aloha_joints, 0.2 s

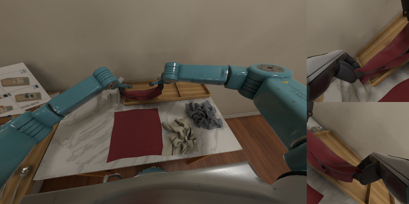R joints 83 30 -93 94 42 -68 75, 566 -111 950, 0 0 -100, 100 1 0, 0, tips 14 44 122, 20 56 125, 4 53 123. L joints 61 27 -63 95 29 -80 58, 564 117 950, 0 0 -100, -100 0 0, 0, tips 15 -42 123, 20 -57 125, 5 -54 125. Torso joints 353. Base. Camera 127 -10 1402, 60 -8 -79, -13 -99 0
[1.068, 0.473, -1.107, 1.664, 0.509, -1.403, 1.009, 0.00, 0.015, -0.042, 0.123, 0.020, -0.057, 0.125, 0.005, -0.054, 0.125, 1.445, 0.521, -1.626, 1.647, 0.737, -1.195, 1.310, 0.00, 0.014, 0.044, 0.122, 0.020, 0.056, 0.125, 0.004, 0.053, 0.123, 0.353, 0.000, 0.000, 0.000]

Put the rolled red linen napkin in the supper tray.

[1.068, 0.473, -1.106, 1.665, 0.509, -1.403, 1.009, 0.00, 0.019, -0.071, 0.108, 0.020, -0.035, 0.115, 0.005, -0.045, 0.119, 1.445, 0.521, -1.626, 1.647, 0.738, -1.195, 1.310, 0.00, 0.019, 0.070, 0.109, 0.020, 0.033, 0.114, 0.005, 0.045, 0.119, 0.353, 0.002, -0.005, 0.000]
